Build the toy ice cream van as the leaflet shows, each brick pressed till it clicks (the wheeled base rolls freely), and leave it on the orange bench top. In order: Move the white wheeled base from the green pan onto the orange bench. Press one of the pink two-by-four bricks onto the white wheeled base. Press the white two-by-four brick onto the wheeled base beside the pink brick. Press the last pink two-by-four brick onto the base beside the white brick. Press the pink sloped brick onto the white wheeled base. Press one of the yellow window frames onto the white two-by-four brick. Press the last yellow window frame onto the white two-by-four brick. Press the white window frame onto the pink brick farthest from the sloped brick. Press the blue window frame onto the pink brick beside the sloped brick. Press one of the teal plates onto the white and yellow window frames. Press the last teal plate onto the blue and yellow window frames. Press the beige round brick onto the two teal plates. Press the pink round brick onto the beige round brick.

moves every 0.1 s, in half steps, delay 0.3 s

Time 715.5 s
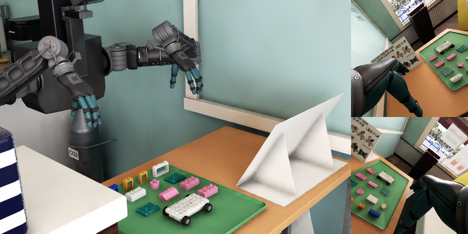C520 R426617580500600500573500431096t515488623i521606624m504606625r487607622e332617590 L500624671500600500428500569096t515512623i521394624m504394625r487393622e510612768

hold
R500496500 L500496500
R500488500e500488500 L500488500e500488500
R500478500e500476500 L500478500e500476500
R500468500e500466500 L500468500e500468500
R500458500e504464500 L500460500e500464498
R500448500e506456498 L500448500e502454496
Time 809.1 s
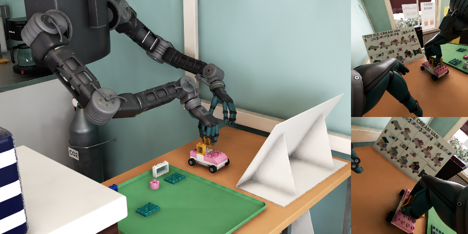C520 R523673658499600500576500435015t519525624i515565626m507545563r490543556e433621616 L534667699475589462440516578096t515512623i521394624m504394625r487393622e474615803

hold
hold
R502502498496490504500t499527490i505471488e506490492
R504506496492482506500
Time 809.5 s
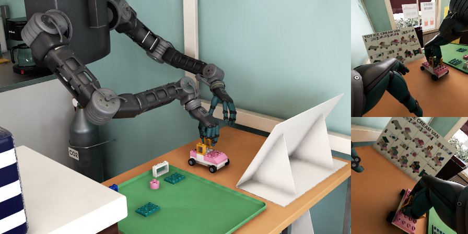C520 R523673658500600500576500435015t517525624i515565626m507545563r490543556e433621616 L534667699475589462440516578096t515512623i521394624m504394625r487393622e474615803

R504506496494486506500
R500508500
R500506502t506527491
R500506500
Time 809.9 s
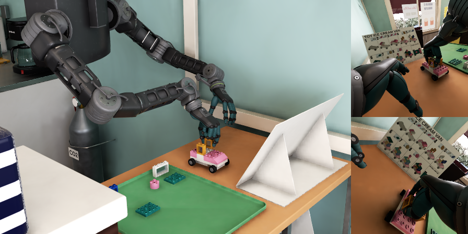C520 R524674657497600496581500442014t513526624i518565626m507545563r490543556e434619615 L534667699475589462440516578096t515512623i521394624m504394625r487393622e474615803

hold
R498504500
hold
Rt507527491
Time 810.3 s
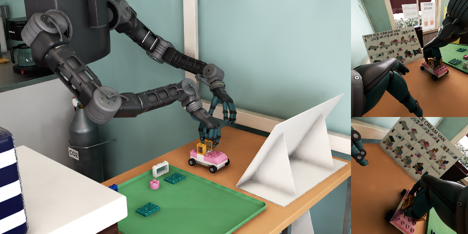C520 R524675657496600496582500442014t513526624i518565626m507545563r490543556e434619615 L534667699475589462440516578096t515512623i521394624m504394625r487393622e474615803

hold
hold
R500500500
R500496500
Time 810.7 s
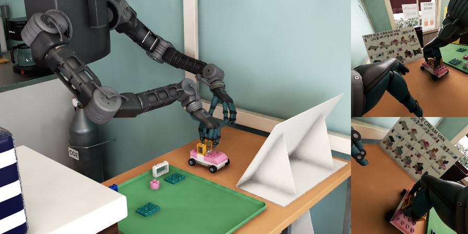C520 R524675657496600496582500442015t515525624i518565626m507545563r490543556e434619615 L534667699475589462440516578096t515512623i521394624m504394625r487393622e474615803

R500496500500506498500
R500496500502512496500
R498496500502522496500
R498496498500528494500
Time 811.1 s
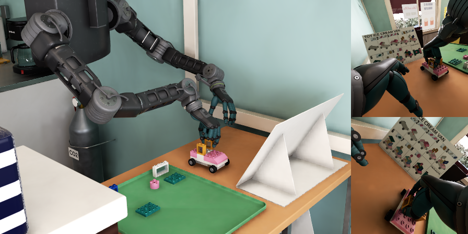C520 R524674657497600496581500441015t516525624i518565626m507545563r490543556e434619615 L534667699475589462440516578096t515512623i521394624m504394625r487393622e474615803

R500498500500526494500
R500498500500520496500
R500498500500512498500
hold
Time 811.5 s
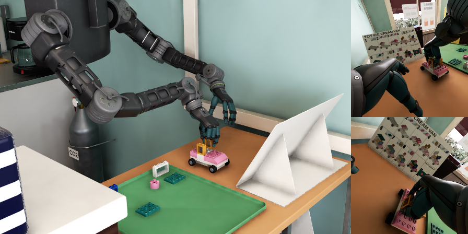C520 R523674657500600497569498428015t516525624i518565626m507545563r490543556e435621619 L534667699475589462440516578096t515512623i521394624m504394625r487393622e474615803

R500500500t505528491i502472488
hold
R500500500500498502500
R500500500496490506500
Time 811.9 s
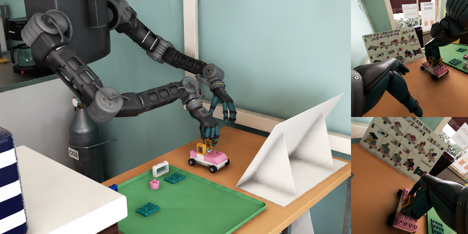C520 R523673657501600497565497424015t517525624i517565626m507545563r490543556e435621620 L534667699475589462440516578096t515512623i521394624m504394625r487393622e474615803

R502502500494482508500
R502506500494486506500t499528490i505473489
R500508500
R500506502
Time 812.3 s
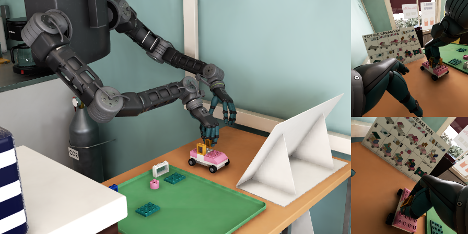C520 R524674657498600495570498429015t521525624i515565625m507545563r490543556e436620620 L534667699475589462440516578096t515512623i521394624m504394625r487393622e474615803

R500506500
R500504500
R498504500t499527491i505472489
hold
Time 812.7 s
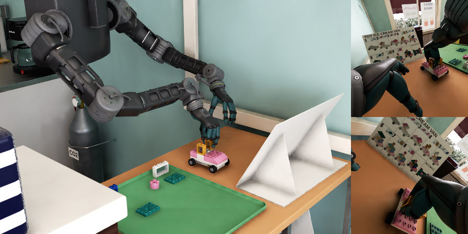C520 R524675657497600493572497431015t519525624i515565625m507545563r490543556e436620620 L534667699475589462440516578096t515512623i521394624m504394625r487393622e474615803

hold
hold
Rt498527491
R498502498
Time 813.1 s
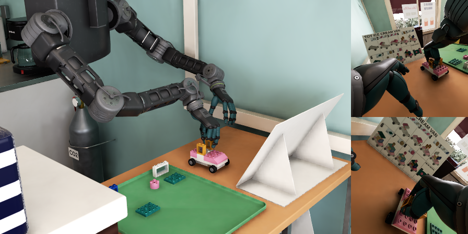C520 R524675657497600493572497431015t519525624i515565625m507545563r490543556e436620620 L534667699475589462440516578096t515512623i521394624m504394625r487393622e474615803

R500498500
R500496500500498500500e504494492
R500494500502494500500
R500494498502486500500
R500494498504478500500
